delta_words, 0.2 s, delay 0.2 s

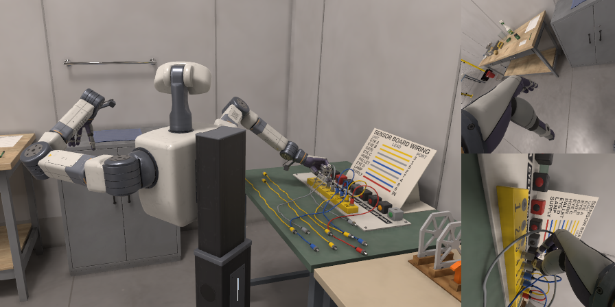R 447 638 1709, 46 55 -69, 83 -1 55, 0, tips 14 39 124, 16 58 126, 7 44 70, -10 41 62, -21 40 56. L -593 432 1553, 0 100 0, 80 0 -59, 96, tips 15 12 123, 21 -106 124, 4 -106 125, -13 -107 122, -28 -104 102. Base. Camera 710, 0 29 96, 100 0 0

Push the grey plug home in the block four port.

R left 3 up 3 away 4 tipleft 1 open 11t501489501i499508500m500499504r500499503l500500502 L right 1 up 1 away 1 tipaway 0 B500500500
